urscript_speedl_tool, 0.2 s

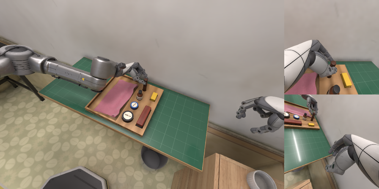R 398 368 197, 0 100 0, -27 0 96, 39, tips 14 23 134, 26 78 136, 7 79 135, -11 43 71. L 58 472 469, 72 66 -19, -30 5 -95, 10, tips 16 -34 134, 16 -71 136, 7 -48 68, -11 -46 61. Base. Camera 574, 7 78 62, 100 -9 0

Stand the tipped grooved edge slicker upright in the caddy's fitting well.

speedl(in_tool([0.000, 0.000, 0.000, 0.00, 0.00, 0.00]), a=5) # right
rq_move(160) # right
set_thumb([0.000, 0.000, 0.000]) # right
set_index([0.000, 0.000, 0.000]) # right
set_middle([0.000, 0.000, 0.000]) # right
set_ring([0.000, 0.000, 0.000]) # right
speedl(in_tool([0.000, 0.000, 0.000, 0.00, 0.00, 0.00]), a=5) # left
rq_move(200) # left
set_thumb([-0.006, 0.041, 0.000]) # left
set_index([0.004, -0.026, 0.001]) # left
set_middle([0.000, 0.005, 0.025]) # left
set_ring([0.000, 0.012, 0.031]) # left
set_base([0.000, 0.000, 0.00])
